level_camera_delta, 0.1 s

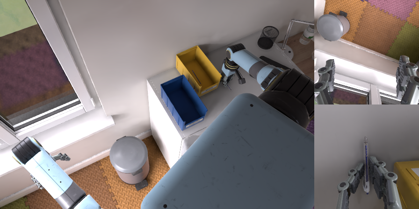R 330 1162 755, 1 100 -1, -90 0 -43, 8. L -395 1000 262, 0 100 0, -68 0 -74, 104. Camera 1171, -1 88 48, 100 2 0

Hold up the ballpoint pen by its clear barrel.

R501502500500500500492 L500500500
